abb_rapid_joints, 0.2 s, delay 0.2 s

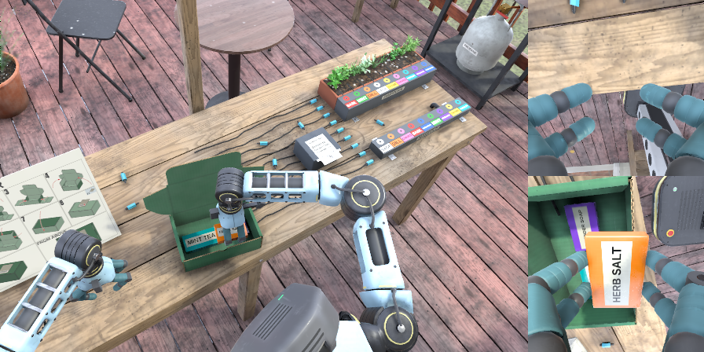R joints 106 19 -103 88 -74 83 72, 476 -30 136, 0 -1 -100, -100 9 0, 50, tips 19 -32 131, 19 34 131, -19 34 131, -19 -32 131. L joints 116 73 -109 116 -81 93 -45, 418 316 149, 0 1 -100, 7 -100 -1, 39, tips 18 27 112, 19 -28 112, -19 -28 112, -19 27 112. Torso joints 629. Base. Camera -27 134 1171, 51 -25 -82, -35 -93 7
T_ROB_R: MoveAbsJ [106.4,18.5,-103.1,88.1,-74.3,83.4,71.9], vmax, fine, tool0;
T_ROB_R: g_MoveTo 50.0;
T_ROB_R: Set_thumb [18.6,-32.2,130.7];
T_ROB_R: Set_index [18.6,34.0,130.9];
T_ROB_R: Set_middle [-18.6,33.7,130.9];
T_ROB_R: Set_ring [-18.6,-32.5,131.2];
T_ROB_L: MoveAbsJ [116.0,73.4,-109.1,115.5,-81.5,92.6,-45.2], vmax, fine, tool0;
T_ROB_L: g_MoveTo 38.8;
T_ROB_L: Set_thumb [18.5,27.4,111.9];
T_ROB_L: Set_index [18.6,-27.6,111.8];
T_ROB_L: Set_middle [-18.6,-27.9,112.4];
T_ROB_L: Set_ring [-18.6,27.2,111.9];
Set_torso [629.1];
Set_base [0.0,0.0,0.0];

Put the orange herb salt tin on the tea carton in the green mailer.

T_ROB_R: MoveAbsJ [101.0,0.8,-102.3,64.3,-74.9,83.8,61.6], vmax, fine, tool0;
T_ROB_R: g_MoveTo 35.0;
T_ROB_R: Set_thumb [18.6,-23.5,129.2];
T_ROB_R: Set_index [18.6,20.4,129.0];
T_ROB_R: Set_middle [-18.6,20.1,128.3];
T_ROB_R: Set_ring [-18.6,-18.5,128.6];
T_ROB_L: MoveAbsJ [116.1,73.3,-109.1,115.7,-81.4,92.6,-44.9], vmax, fine, tool0;
T_ROB_L: g_MoveTo 39.0;
T_ROB_L: Set_thumb [18.5,27.6,112.0];
T_ROB_L: Set_index [18.6,-27.8,111.9];
T_ROB_L: Set_middle [-18.6,-27.8,112.5];
T_ROB_L: Set_ring [-18.6,26.9,111.5];
Set_base [0.1,-0.2,0.0];
